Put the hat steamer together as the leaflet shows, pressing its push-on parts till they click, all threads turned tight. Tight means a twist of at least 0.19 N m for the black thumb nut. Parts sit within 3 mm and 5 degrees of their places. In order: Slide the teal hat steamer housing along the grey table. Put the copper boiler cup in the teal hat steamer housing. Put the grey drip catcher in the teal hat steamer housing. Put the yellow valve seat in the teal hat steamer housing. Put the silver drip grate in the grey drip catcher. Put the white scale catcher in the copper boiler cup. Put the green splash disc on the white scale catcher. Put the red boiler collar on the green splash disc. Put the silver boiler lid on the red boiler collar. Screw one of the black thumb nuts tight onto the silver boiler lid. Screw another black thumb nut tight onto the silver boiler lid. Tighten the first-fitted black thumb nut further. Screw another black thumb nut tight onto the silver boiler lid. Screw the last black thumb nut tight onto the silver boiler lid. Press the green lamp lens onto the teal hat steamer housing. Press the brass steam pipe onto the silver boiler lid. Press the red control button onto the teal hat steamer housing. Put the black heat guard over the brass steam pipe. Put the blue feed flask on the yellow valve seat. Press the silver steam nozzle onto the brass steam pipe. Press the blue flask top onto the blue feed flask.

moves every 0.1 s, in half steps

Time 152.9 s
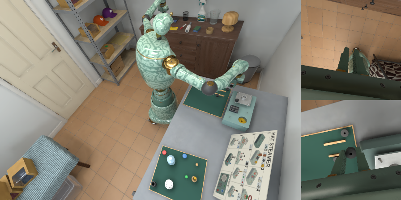C555 R617744422500600500587500451023e555686384 L500713681500600501585501447011e452687635

R569466428498492499500
R569466428498492499500
R569466428498492499500
R566466429496494499500
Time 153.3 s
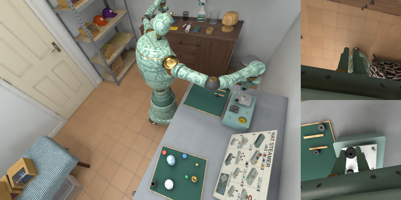C555 R632737407499600500590501456023e561683389 L500713681500600501585501447011e452687635

R562470434497494497500
R548488450499494497500
R533506466498496499500
R518526481
